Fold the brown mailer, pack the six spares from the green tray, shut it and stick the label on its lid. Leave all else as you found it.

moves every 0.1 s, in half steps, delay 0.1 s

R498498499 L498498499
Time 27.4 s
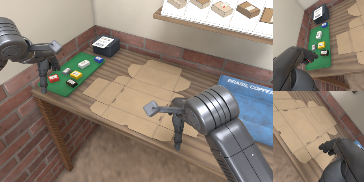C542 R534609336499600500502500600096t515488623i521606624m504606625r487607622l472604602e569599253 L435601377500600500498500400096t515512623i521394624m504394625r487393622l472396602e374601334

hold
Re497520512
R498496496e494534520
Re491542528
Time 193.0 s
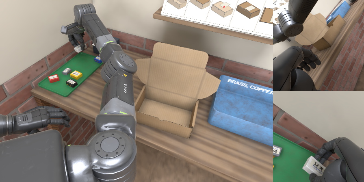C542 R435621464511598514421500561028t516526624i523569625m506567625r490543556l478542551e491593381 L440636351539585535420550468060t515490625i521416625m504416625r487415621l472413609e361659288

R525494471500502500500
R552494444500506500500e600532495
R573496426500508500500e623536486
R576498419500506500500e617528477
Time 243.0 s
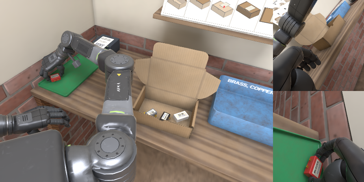C542 R409644433482594529414499449039t515519624i524573626m506573625r490542556l478542551e492595381 L440636351539585535420550468060t515490625i521416625m504416625r487415621l472413609e362660288

R509414487e513452502
R512396486e518446498
R511400483
R508434488
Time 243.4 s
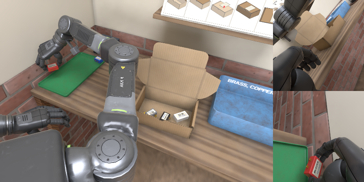C542 R411626431482594530414500449039t515519624i524573626m506573625r490542556l478542551e495586381 L441636351539585535420550468060t515490625i521416625m504416625r487415621l472413609e362660288

hold
hold
hold
hold
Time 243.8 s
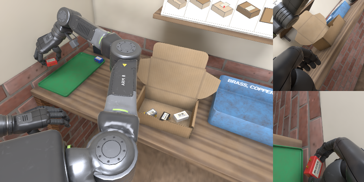C542 R411621431482594529414500449039t515519624i524573626m506573625r490542556l478542551e496582381 L440636351539585535420550468060t515490625i521416625m504416625r487415621l472413609e362660288

R541494482501508498500
R583494469501518498500
R607494463500522500500e632490475
R606494460499522502500
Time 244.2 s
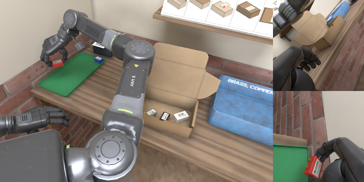C542 R422620427485594531410501456039t515519624i524573626m506573625r490542556l478542551e507582380 L440636351539585535420550468060t515490625i521416625m504416625r487415621l472413609e362660288

R602494463499522502500
R599496463498522499500
R599494463498522499500
R601494462498522499500
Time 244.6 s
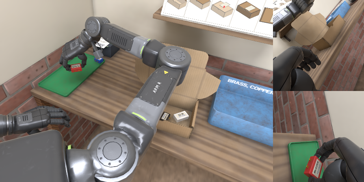C542 R444620419490594533404500471039t515519624i524573626m506573625r490542556l478542551e532581372 L441636351539585535420550468060t515490625i521416625m504416625r487415621l472413609e362660288

R602494463500522500500e590502435
R602494463500522500500
R602494463500522500500
R602496463498522499500
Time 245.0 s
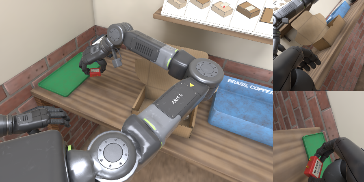C542 R466619412495594534401499487039t515519624i524573626m506573625r490542556l478542551e551582358 L441636351539585535420550468060t515490625i521416625m504416625r487415621l472413609e362660288

R601496464498522499500
R599494463498522499500
R601494462499522497500
R602494463499522497500
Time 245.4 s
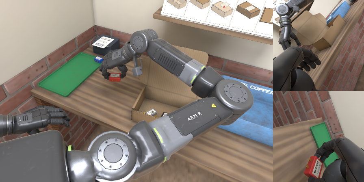C542 R487618405500594534400499503039t515519624i524573626m506573625r490542556l478542551e565586341 L441636351539585535420550468060t515490625i521416625m504416625r487415621l472413609e361660288

R601494464500522500500
R601494464500522500500e533528411
R596500465498520499500e524532417
R588508470498518499500e517530425
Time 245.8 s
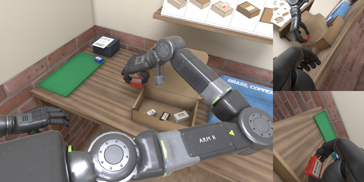C542 R509618397506594534402499518039t515519624i524573626m506573625r490542556l478542551e573591322 L441636350539585535420550468060t515490625i521416625m504416625r487415621l472413609e361660288

R575520478498516499500
R560534482498514499500
R542552492500510500500
R527564499501506498500
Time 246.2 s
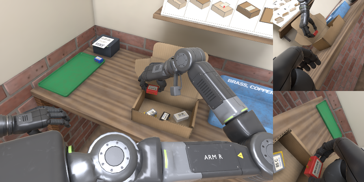C542 R524624393509594532404500529039t515519624i524573626m506573625r490542556l478542551e575596308 L441636350539585535420550468060t515490625i521416625m504416625r487415621l472413609e361660288

R514570504
R506570506e501504491
R501562506e501506496
R499550504
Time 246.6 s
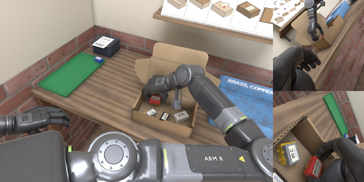C542 R527638394511594533405500531039t515519624i524573626m506573625r490542556l478542551e576597303 L441636350539585535420550468060t515490625i521416625m504416625r487415621l472413609e361660288

R499536502
R497528501t501516497i499491498m500493498r500501500
R498514499t500505499i500497499m500498499r500501500
R498504499t500499500i500501500m500501500r500499500
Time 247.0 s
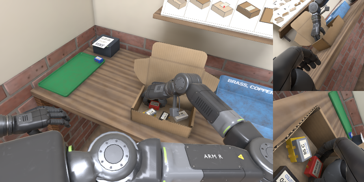C542 R527646394511594533405500530039t515519624i524573626m506573625r490543556l478542551e576597303 L441636350539585535420550468060t515490625i521416625m504416625r487415621l472413609e361660288

Rt500499500m500501500r500499500
Rt500499500i500502500m500502500
Rt500498500i500503500m500503500
Rt500497500i500503500m500504500
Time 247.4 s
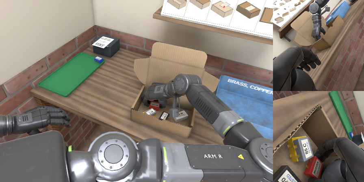C542 R527646394511594533405500530043t515517624i524575626m506575625r490542556l478542551e576597303 L441636350539585535420550468060t515490625i521416625m504416625r487415621l472413609e361660288

Rt500498500m500504500
hold
hold
R496494499
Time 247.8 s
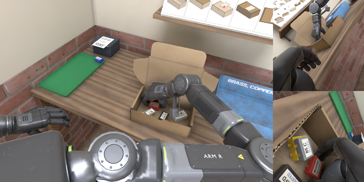C542 R527646394511594533405500530048t515515624i524577626m506579625r490542556l478542551e576597303 L441636350539585535420550468060t515490625i521416625m504416625r487415621l472413609e361660288

R496472499
R497444498m499501500
R496420492
R492408490t500498500i500505500m500503500r500500501l500499501e499504504
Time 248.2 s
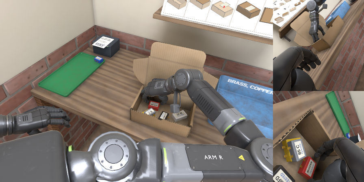C542 R527639394511594533405500530049t515515624i524577626m506579625r490542556l478542551e576596303 L441636350539585535420550468060t515490625i521416625m504416625r487415621l472413609e361660288

R480412494t500496500i500506500r500498503l500499504e499502516
R463428502500502500500r500499506l500499503e498496532
R439452512l501499506
R419472523501504498500i499500500r500500503
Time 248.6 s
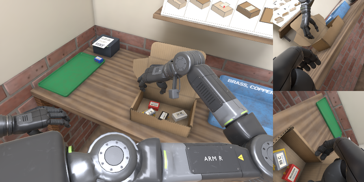C542 R521623393511594533405500531056t515511624i524583626m506582625r490540561l478540555e575596306 L441636350539585535420550468060t515490625i521416625m504416625r487415621l472413609e361660288

R406490533504504498500r500500502
R401500540504504498500r500500502
R399504546506504499500r500500502l500500501
R405504552506506499500r500500502
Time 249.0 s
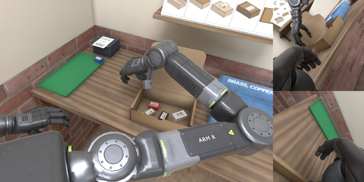C542 R503621401513593534406501534057t515511624i523583626m506582625r490540564l479540559e573591322 L441636350539585535420550468060t515490625i521416625m504416625r487415621l472413609e361660288

R415504559506506499500r500500502
R420504565506506499500
R428504572506506499500e449478584
R431506581506506499500
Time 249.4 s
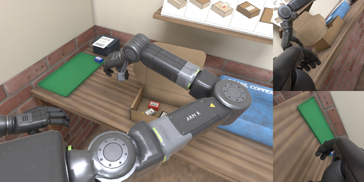C542 R485622414515592536407501538057t515511624i523583626m506582625r490540566l479540559e564587341 L441636351539585535420550468060t515490625i521416625m504416625r487415621l472413609e362660289

R438504589507506497500
R441508591507506497500
R445506593507506497500
R445506593506506499500e422488563
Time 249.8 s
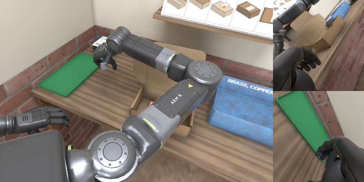C542 R472624432519590538409501542057t515511624i523583626m506582625r490540566l479540559e551584358 L441636351539585535420550468060t515490625i521416625m504416625r487415621l472413609e362660288

R445504593507508497500
R445502596508508498500
R446506594508506498500
R446506594507506497500
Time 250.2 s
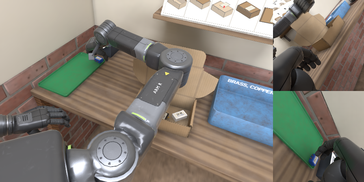C542 R461626452522589540411500546057t515511624i523583626m506582625r490540566l479540559e534582371 L440636351539585535420550468060t515490625i521416625m504416625r487415621l472413609e362660288

R446504594507508497500
R450502589507506497500
R469502556507504497500
hold
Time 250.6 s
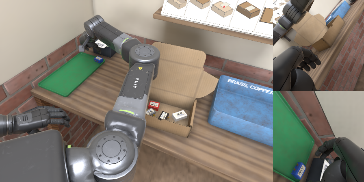C542 R450628471525587542413501550057t515511624i523583626m506582625r490540566l479540559e511584379 L440636351539585535420550468060t515490625i521416625m504416625r487415621l472413609e362660288

hold
R504494498502500501500
hold
hold
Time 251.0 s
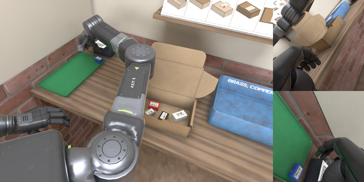C542 R450627472525587543414500551057t515511624i523583626m506582625r490540566l479540559e508585380 L441636351539585535420550468060t515490625i521416625m504416625r487415621l472413609e362660288

hold
R506520509496502502500t500501500
R514542519492504504500e475520505
R516556523491506506500e469526506
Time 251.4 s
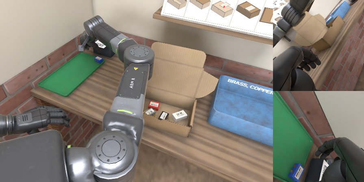C542 R450630473525588541414500552056t515511624i523583626m506582625r490540566l479540559e507586380 L441636351539585535420550468060t515490625i521416625m504416625r487415621l472413609e362660288

R513548521492506504500
R508540513495504504500
R506530506
R503526499
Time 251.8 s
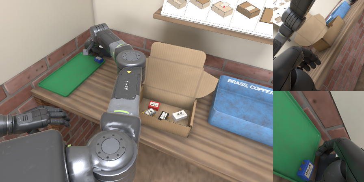C542 R453641477523590536416500554056t515511624i523583626m506582625r490540566l479540559e501591381 L440636351539585535420550468060t515490625i521416625m504416625r487415621l472413609e362660288

R498522499500500500500
R494514501
R488504504
R484502506
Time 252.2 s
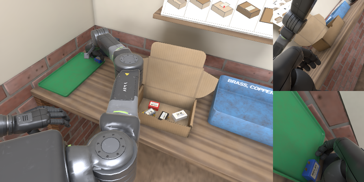C542 R453645478523591536416500554056t515511624i523583626m506582625r490540566l479540559e499594381 L441636351539585535420550468060t515490625i521416625m504416625r487415621l472413609e362660288

R485506504
R490504501
hold
R498502499t502503500
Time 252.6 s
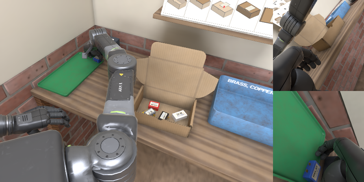C542 R450646479523591536416500555058t513509624i523583626m506582625r490540566l479540559e494595381 L440636351539585535420550468060t515490625i521416625m504416625r487415621l472413609e362660288

Rt502501500i500498499m500498500
Ri500496499m500495500
Ri500495500
Ri500495500m500495500
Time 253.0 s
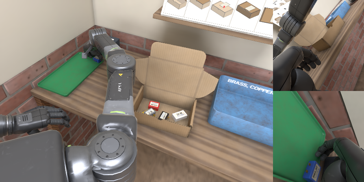C542 R450646479523590536416500554056t513508624i523580625m506579625r490540566l479540559e493595381 L441636351539585535420550468060t515490625i521416625m504416625r487415621l472413609e362660288

Ri500496500m500496500
Ri500496500m500496500
Ri500496500m500496500
Ri500496500m500496500
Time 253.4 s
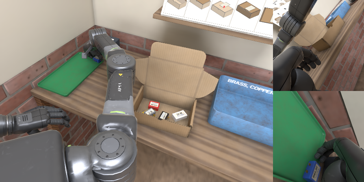C542 R450646479523590536416500554051t513508624i523574625m506574625r490540566l479540559e493595381 L440636351539585535420550468060t515490625i521416625m504416625r487415621l472413609e362660288

Ri500496500m500496500
Ri500496500m500496500
Ri500496500m500496500
Ri500496500m500496500
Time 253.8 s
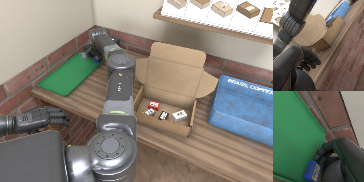C542 R450646479523590536416500554046t513508624i523569625m506569625r490540566l479540559e493595381 L441636351539585535420550468060t515490625i521416625m504416625r487415621l472413609e362660288

Ri500496500m500496500
Ri500496500m500496500
Ri500496500m500496500
Ri500496500m500496500
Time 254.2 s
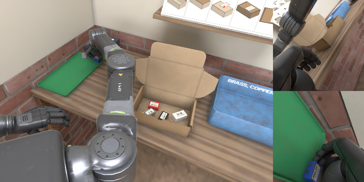C542 R450646479523590536416500554041t513508624i523564625m506564625r490540566l479540559e493595381 L441636351539585535420550468060t515490625i521416625m504416625r487415621l472413609e362660288

Ri500496500m500496500
Ri500496500m500495500
Ri500496500m500501500
Rt502508500i500499499m500499499
Rt503517499i499497498m500496497r500500498l500500499
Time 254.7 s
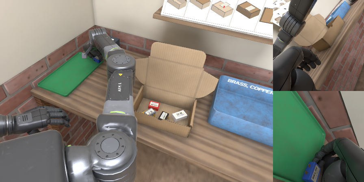C542 R450646479523590536416500554038t513508624i523560625m506560626r490540566l479540559e493595381 L440636351539585535420550468060t515490625i521416625m504416625r487415621l472413609e362660288

Rt503524497i499493497m500491496r500500497l500500497
Rt503525497i499491497m500491496l501500497
Ri499490497m500490496r500500497
Rr500500497l501501498
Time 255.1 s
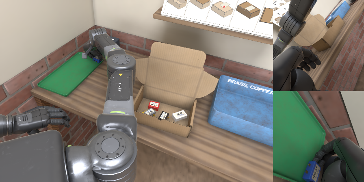C542 R450646479523590536416500554035t513511624i524560625m506561625r490540563l479540557e493595381 L441636351539585535420550468060t515490625i521416625m504416625r487415621l472413609e362660288

Rt504524497l500500498
Rm499490496r500500497l500500498
Rl500500498
R501490496r500501497l500501498
R501474496
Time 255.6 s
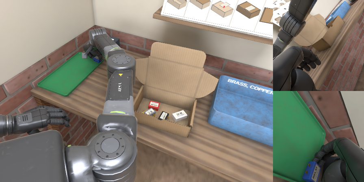C542 R450646479523590536416500554035t513510624i524560625m507560625r490540559l479540553e493595381 L441636351539585535420550468060t515490625i521416625m504416625r487415621l472413609e362660288

R497446493t504521498i498492498m499491497l500501498
R493420486t502517498i498493498m499492497r499501498
R489404481
R488396478r499501499l500501499e511444498
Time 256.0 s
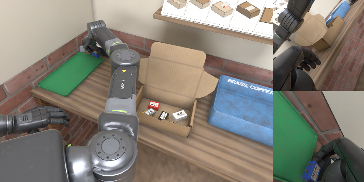C542 R449634478523591536416500554035t515511624i523561626m506561626r490541557l478541551e496590381 L441636351539585535420550468060t515490625i521416625m504416625r487415621l472413609e362660288

R489416481r500502499
R493454488
R499488494
hold
